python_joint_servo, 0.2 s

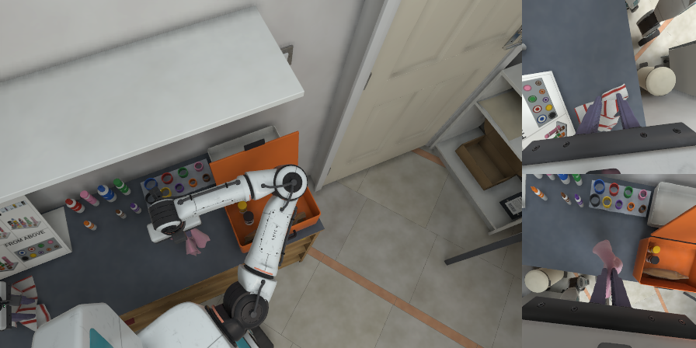R joints 124 60 -98 131 112 -94 88, 328 -227 273, 9 -2 -100, -29 -96 0, 11. L joints 101 50 -109 92 97 -79 -73, 501 289 122, 0 0 -100, -92 39 0, 35. Torso joints 357. Base. Camera -14 -242 1281, 31 -26 -91, -65 -76 -1
right.servo_j([2.166, 1.042, -1.714, 2.295, 1.952, -1.649, 1.538])
right.gripper.move(0.011)
left.servo_j([1.754, 0.867, -1.898, 1.598, 1.689, -1.380, -1.272])
left.gripper.move(0.035)
torso.move(0.357)
base.move(0.000, 0.000, 0.000)

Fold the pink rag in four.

right.servo_j([2.201, 1.110, -1.690, 2.293, 1.979, -1.715, 1.493])
right.gripper.move(0.008)
